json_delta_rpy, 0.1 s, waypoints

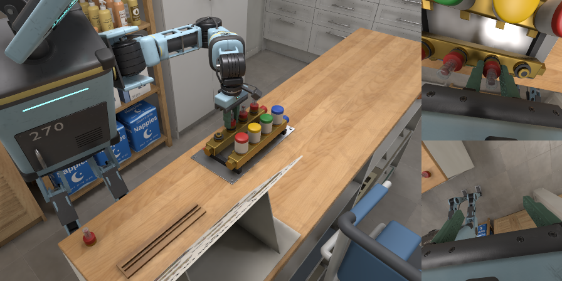R 307 -394 345, 0 0 -100, 0 -100 0, 110. L 317 463 96, 0 0 -100, 19 -98 0, 29. Base. Camera 989 -93 763, -62 43 -65, 59 80 -3

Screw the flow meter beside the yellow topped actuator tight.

{"right": {"position": {"x": -0.3, "y": -0.1, "z": 0.0}}, "left": {"position": {"x": -0.8, "y": 0.3, "z": 0.7}, "rotation": {"roll": -0.4, "pitch": 0.0, "yaw": -39.3}, "grip": 0.00}, "base": {"forward": -0.5, "left": -0.7, "turn_left": 0.0}}
